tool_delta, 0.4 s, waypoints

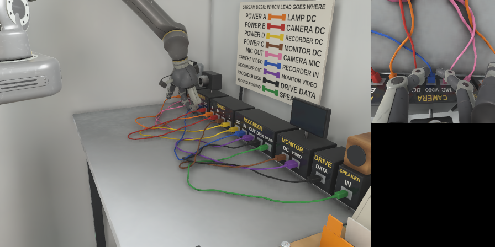R 19 363 1211, 20 95 23, -49 -10 86, 14, tips 0 -20 176, 30 124 157, 0 17 178, -30 124 157. Base. Camera 1267, 0 34 94, 100 0 0

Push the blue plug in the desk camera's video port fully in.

R493501501500500500486t500512496i500495505m500482493r500494505
